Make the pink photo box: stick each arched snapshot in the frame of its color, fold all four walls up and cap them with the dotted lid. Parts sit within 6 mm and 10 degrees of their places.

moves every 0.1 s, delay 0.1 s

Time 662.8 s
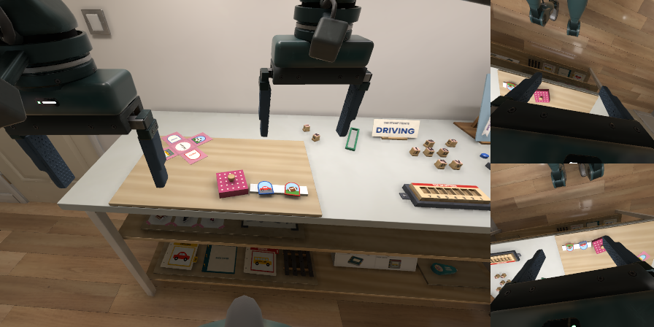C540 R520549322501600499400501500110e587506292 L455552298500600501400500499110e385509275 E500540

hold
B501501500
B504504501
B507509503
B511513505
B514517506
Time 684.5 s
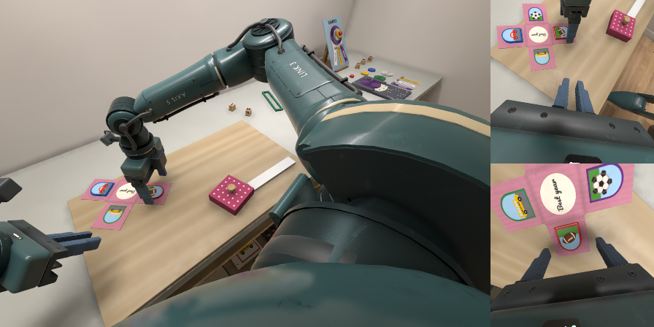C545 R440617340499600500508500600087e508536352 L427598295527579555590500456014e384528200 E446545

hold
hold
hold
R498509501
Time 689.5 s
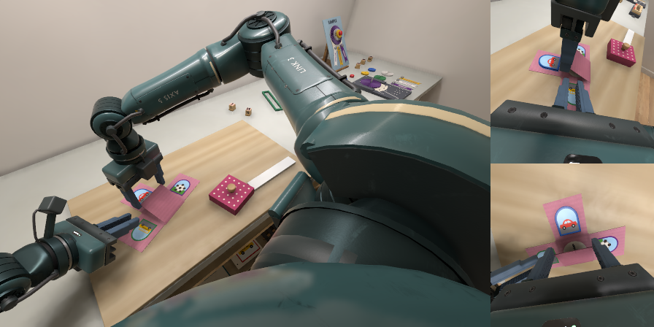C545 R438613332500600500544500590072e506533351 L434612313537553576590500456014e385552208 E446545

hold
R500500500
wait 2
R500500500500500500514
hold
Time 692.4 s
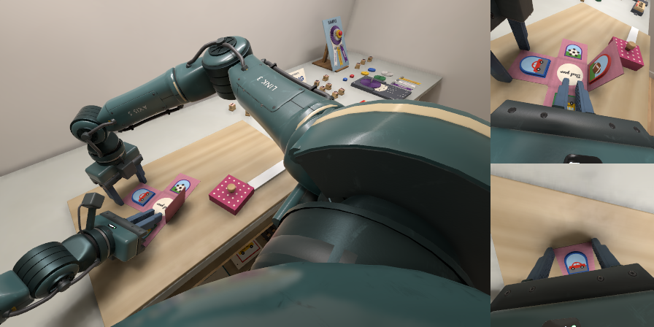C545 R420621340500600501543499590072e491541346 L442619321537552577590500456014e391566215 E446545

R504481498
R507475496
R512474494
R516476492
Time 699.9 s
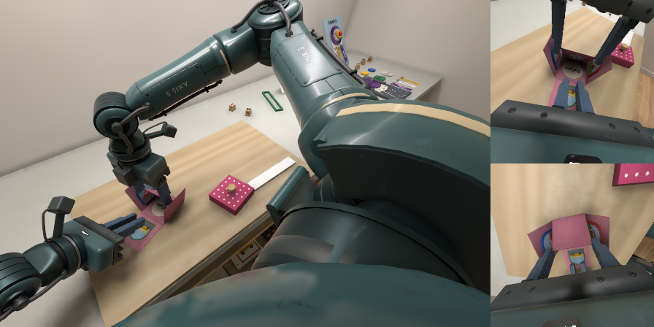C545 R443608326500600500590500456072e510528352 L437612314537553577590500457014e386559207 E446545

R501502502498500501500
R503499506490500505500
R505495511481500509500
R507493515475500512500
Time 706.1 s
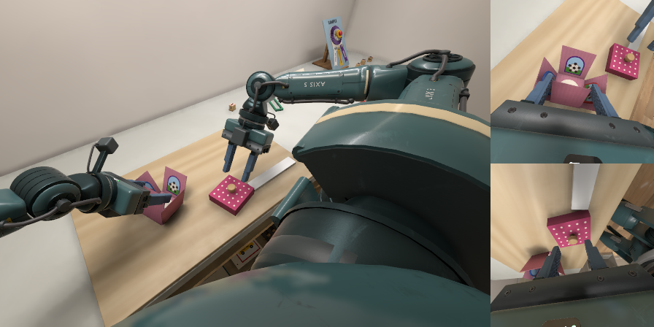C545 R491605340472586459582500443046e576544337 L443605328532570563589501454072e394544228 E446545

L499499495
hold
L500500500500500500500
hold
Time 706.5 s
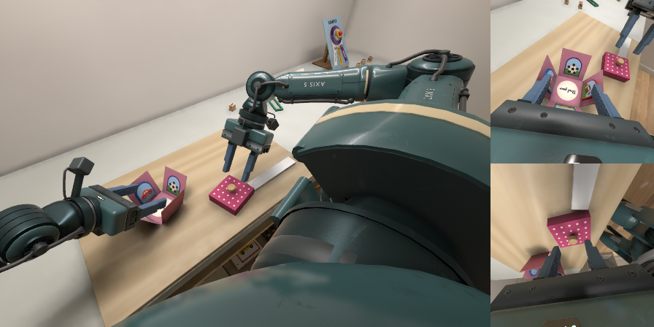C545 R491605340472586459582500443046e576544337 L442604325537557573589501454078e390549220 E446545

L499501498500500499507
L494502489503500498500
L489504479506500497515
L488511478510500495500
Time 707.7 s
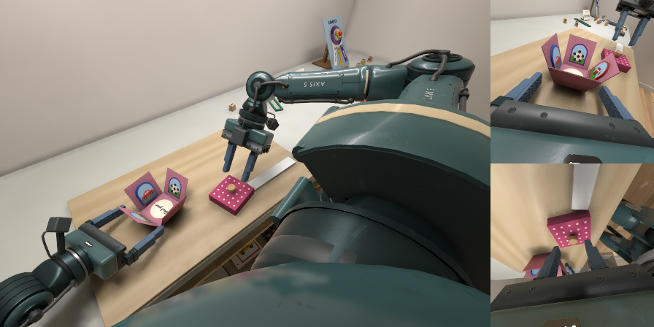C545 R491605340472586459582500443046e576544337 L437615316543534584589501454110e387563208 E446545

R494517488500501500500 L503503502497506500500
R493521488 L502504504497507501500
R494518491 L504504505497507501500
R497511495 L506502508498504501500
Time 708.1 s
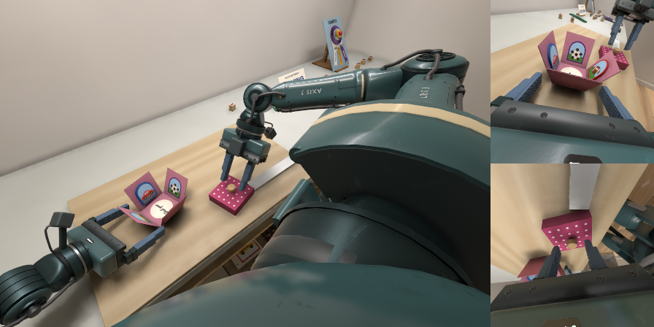C545 R489611336471586459582500443046e574544339 L438616317549536579585500448110e388551217 E446545

L506500509
L505500506
R500500500500500500469 L502500502500500500460
L500500500500500500460
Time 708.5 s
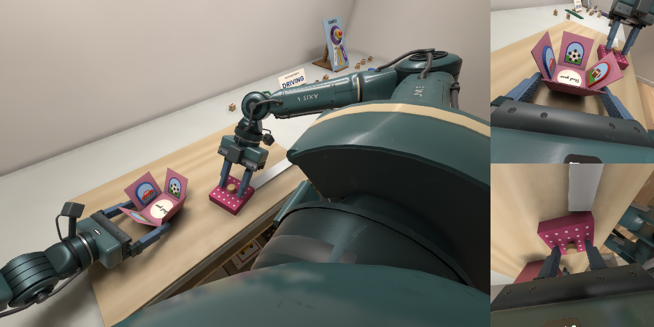C545 R488614335471587459582500443046e573544339 L440616320551538577583499445110e391548223 E446545

L499500500500500500460
hold
hold
hold
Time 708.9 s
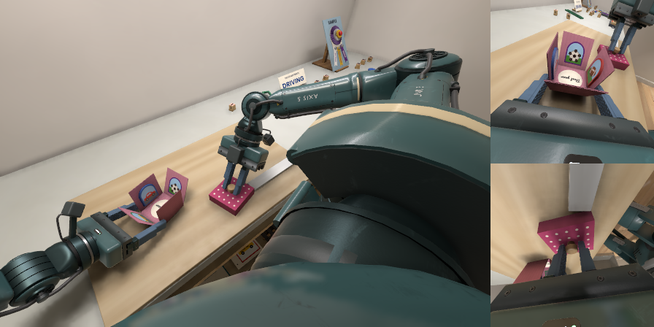C545 R488614335471587459582500443022e573544339 L440616320551538577583499445080e391548223 E446545

hold
hold
R500497500 L501500500499500501500
R500486500 L500501502495500503500
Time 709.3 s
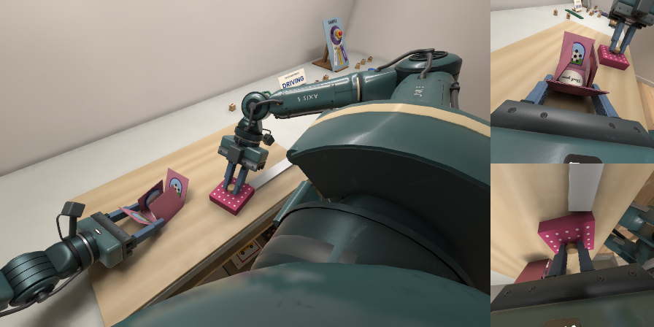C545 R488614335471587459582500443021e573544339 L440616320551538577583499445072e391548223 E446545

R498473500 L500502504490500506500
R492460500499500501500 L501503504485500510500
R482454501497500502500 L502503503482500512500
R465464502494499504500 L502504503481500512500e548445541
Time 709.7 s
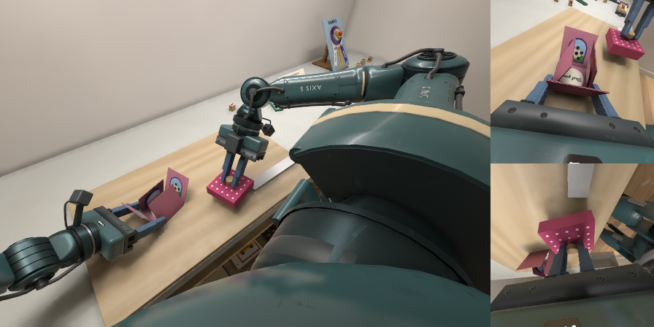C545 R487603335471586459582500443021e574544339 L441617321548552571583499445072e396537230 E446545

R451478502491499506500 L501504503483500512500e550457535
R442487502490499507500e453491526 L501504502486500509500e537475522
R441490502490499507500 L500503502491499507500e520489511
R448491503492500506500 L499502501495499503500
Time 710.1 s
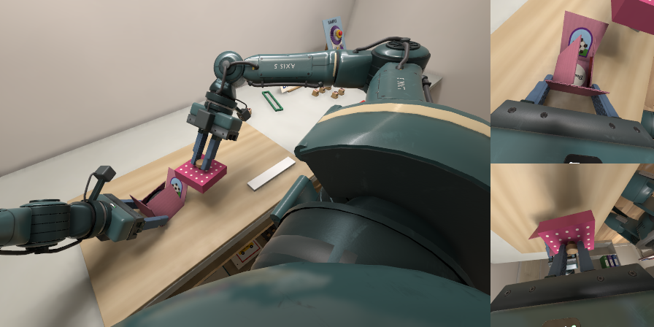C545 R468592336466579449583500444021e560541347 L441618322537575555583499444072e414519244 E446545

R460495502494500504500 Le501501501
R478500501497500503500
R492504500 L501501500500500500500
hold
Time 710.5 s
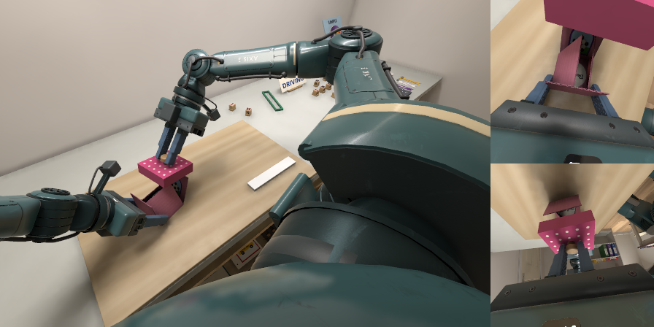C545 R451589336461571441583500445021e545539353 L441618322534578552584500445072e417517245 E446545

hold
hold
R499510502500501500500
R498518502
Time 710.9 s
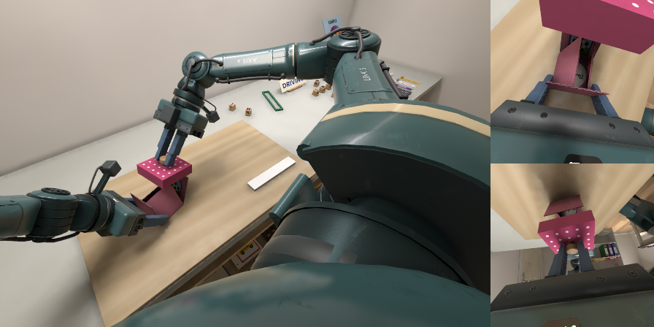C545 R451590336461571442583500445021e545539353 L441618322534579552584500445072e417517245 E446545

R495516497501501500500
R492509491
R491503486502500499500
R490500484502500499500
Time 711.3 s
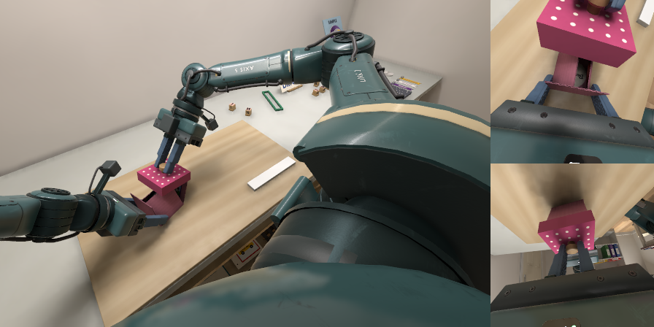C545 R448596335460572443582501443021e543541353 L441618322534579552584500445072e417517245 E446545

R489498484502500499500
R490499485502500498500
R493501490506500496500
R496503494510500494500
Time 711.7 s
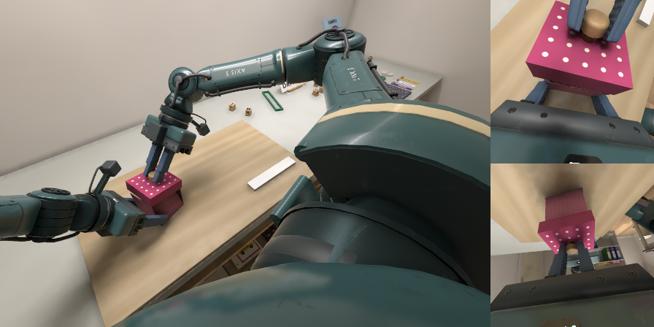C545 R444596328462574445582501443021e539540354 L441618322534579552584500445072e417517245 E446545

R498504497511500493500
R498505497510500493500 L501501500500500500532
R499503499507500495500
hold
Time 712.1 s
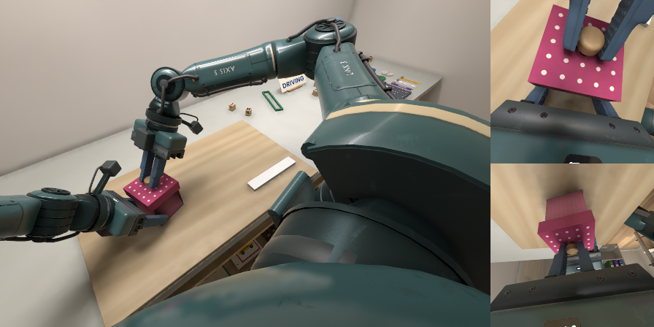C545 R443597326469585457583501444021e533536354 L441618322534579552584500445074e417517245 E446545

hold
L501500501
hold
R500501500 L500499499
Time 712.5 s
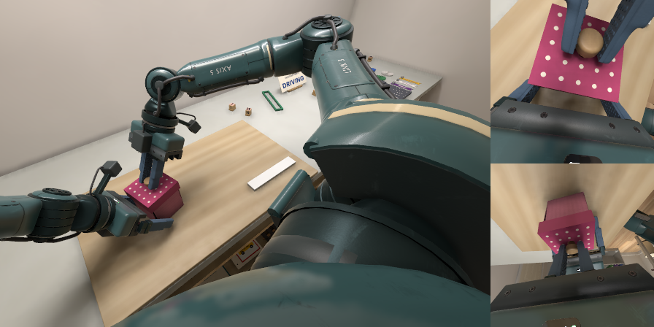C545 R443598326471587459583501444021e532535354 L441618322534579552584500445104e417518246 E446545

R500502500 L494494491
R500504500 L488489482500500499504
R500506500 L483484475
R500507500 L482483472
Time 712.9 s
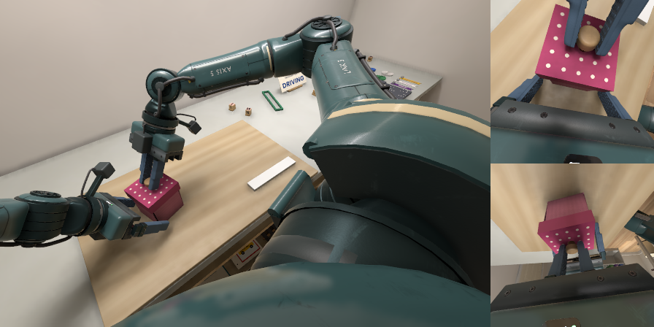C545 R443598326471587459583501444021e532536354 L439616319534578552584500445108e414515242 E446545

R500507500 L483484474
R500507500 L486487479
L491493488
L497499496
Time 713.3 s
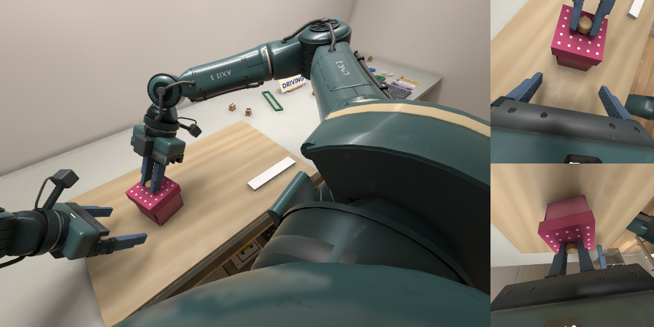C545 R443600327470586459583502444021e532537355 L432609308535578552584499445108e408508233 E446545

hold
L500500501
hold
R501503500
R501501500500500499517
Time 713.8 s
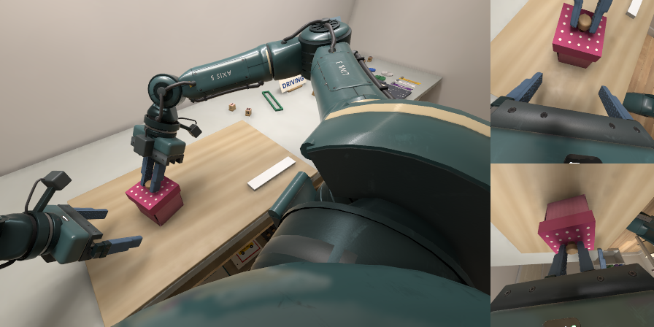C545 R443600327470586459583502444021e532537355 L431608307535578552584499445108e408507232 E446545

hold
hold
hold
R501499500500500500504
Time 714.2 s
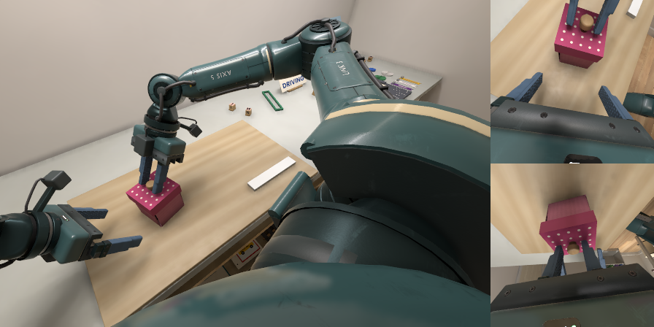C545 R443600327471586459583501444038e532537355 L431608307535578552584499445108e408507232 E446545

R503491503
R505481507500500500510
R509471514
R514467521500500500517e516491497
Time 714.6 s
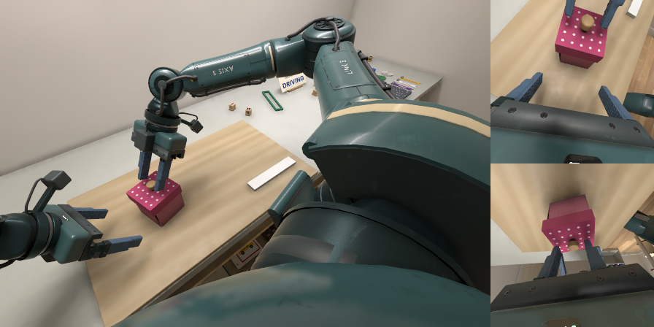C545 R444597328471586459583501444050e534536354 L431608307535578552584499445108e408507231 E446545

R518469526e520491496
R520475529500500500515
R517481526
R512487519
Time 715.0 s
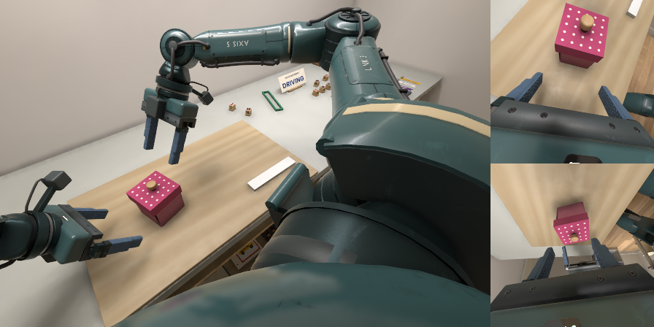C545 R451584338471586459583501444075e542533353 L431609307535578552584499445108e408507232 E446545

R506493510
hold
hold
R500500500
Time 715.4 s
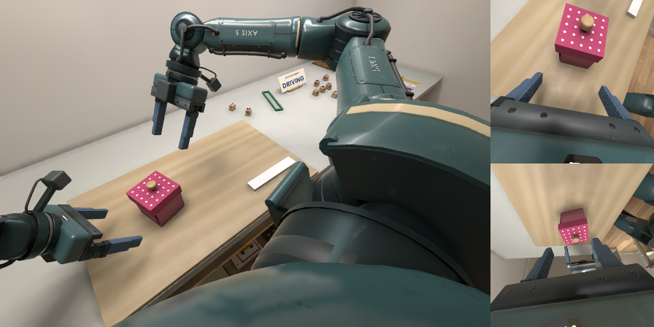C545 R455580344471586459583501444075e545533352 L431609307535578552584499445108e408507232 E446545

hold
hold
hold
hold
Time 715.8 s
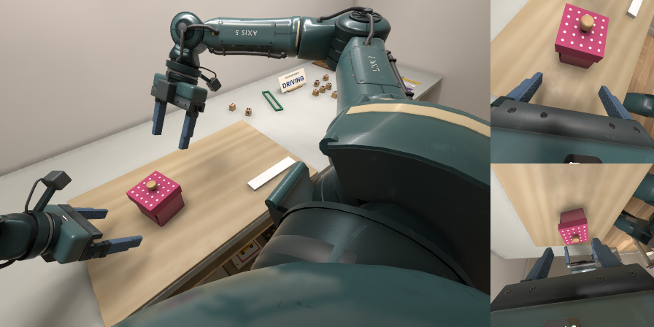C545 R455580344471586459583501444075e545533352 L431609307535578552584499445108e408507232 E446545

hold
hold
hold
hold
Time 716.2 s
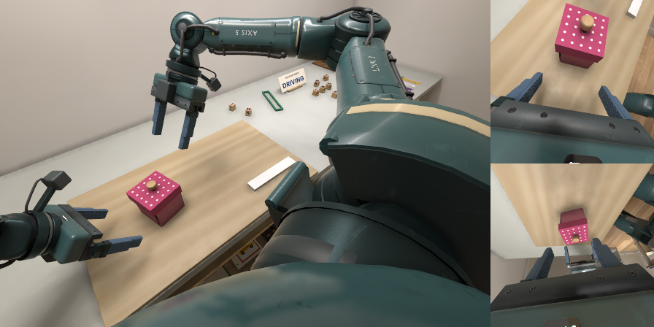C545 R455580344471586459583501444075e545533352 L431609307535578552584499445108e408507232 E446545

done
